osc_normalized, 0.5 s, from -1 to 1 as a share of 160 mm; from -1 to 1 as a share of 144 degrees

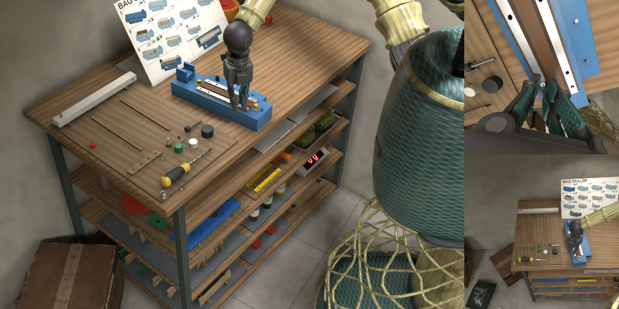R 558 -322 81, -1 5 -100, -97 -24 0, 15. Base. Camera 601 1130 1276, -1 -71 -70, -100 1 0

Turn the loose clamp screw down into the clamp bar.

[-0.038, -0.039, -0.001, -0.001, -0.003, 0.392, 0.72, 0.000, 0.000, 0.000]
